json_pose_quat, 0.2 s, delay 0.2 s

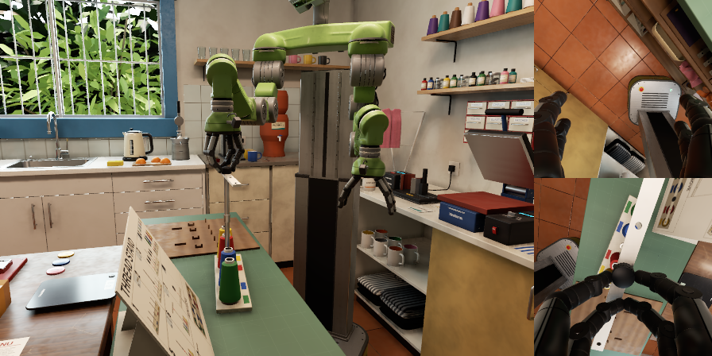R 616 -50 334, 0 0 -100, 90 -44 0, 23, tips 19 -19 146, 18 20 146, -18 6 146, -18 -5 145. L 358 288 207, 0 0 -100, 0 -100 0, 126, tips 18 74 147, 18 -74 147, -18 -74 147, -18 74 147. Base. Camera 1414 523 484, -86 -47 -18, -48 88 1
{"right": {"position": [0.616, -0.050, 0.334], "rotation": [0.001, -0.850, -0.527, -0.002], "gripper": 0.023, "thumb": [0.019, -0.019, 0.146], "index": [0.018, 0.020, 0.146], "middle": [-0.018, 0.006, 0.146], "ring": [-0.018, -0.005, 0.145]}, "left": {"position": [0.358, 0.288, 0.207], "rotation": [0.000, -1.000, 0.000, 0.000], "gripper": 0.126, "thumb": [0.018, 0.074, 0.147], "index": [0.018, -0.074, 0.147], "middle": [-0.018, -0.074, 0.147], "ring": [-0.018, 0.074, 0.147]}, "base": [0.000, 0.000, 0.000]}

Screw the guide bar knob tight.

{"right": {"position": [0.615, -0.048, 0.334], "rotation": [0.001, -0.883, -0.470, -0.001], "gripper": 0.008, "thumb": [0.019, -0.008, 0.143], "index": [0.018, 0.007, 0.142], "middle": [-0.018, -0.004, 0.141], "ring": [-0.018, 0.005, 0.141]}, "left": {"rotation": [0.000, -1.000, 0.000, 0.001]}}
